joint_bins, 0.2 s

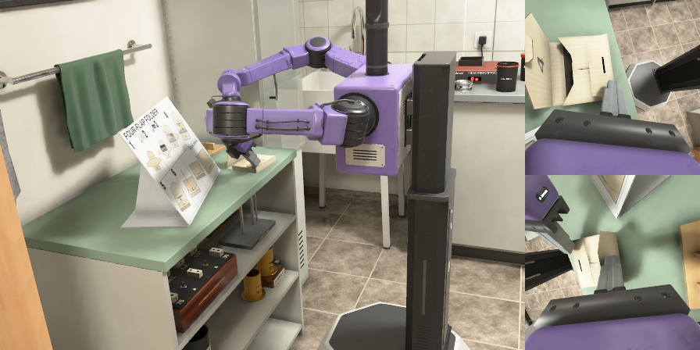R joints 111 23 62 76 112 83 -65, 551 -53 77, -15 33 -93, 97 -13 -20, 0. L joints 102 36 69 100 117 65 -88, 447 11 38, -25 -57 -79, -91 41 -1, 0. Torso joints 651. Base. Camera -294 1541 626, 40 -85 -35, -91 -40 -8

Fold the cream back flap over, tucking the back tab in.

125 130 127 133 124 117 131 1 128 128 128 128 128 128 128 1 128 128 128 128
